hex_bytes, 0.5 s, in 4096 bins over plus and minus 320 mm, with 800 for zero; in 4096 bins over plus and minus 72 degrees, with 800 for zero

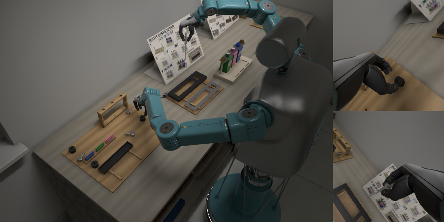R 110 801 1324, 0 100 0, -90 0 43, 7, tips 15 35 124, 24 58 125, 7 56 125. L -122 1063 1036, 0 100 0, 65 0 -76, 41, tips 15 -19 124, 24 -75 125, 7 -75 125. Base. Camera 1139, 0 72 70, 100 -1 0

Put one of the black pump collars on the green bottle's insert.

800800800800800800FFF8008008008008008008008008007F87FB8818037F97EF93C800800800800800800800800800800800800
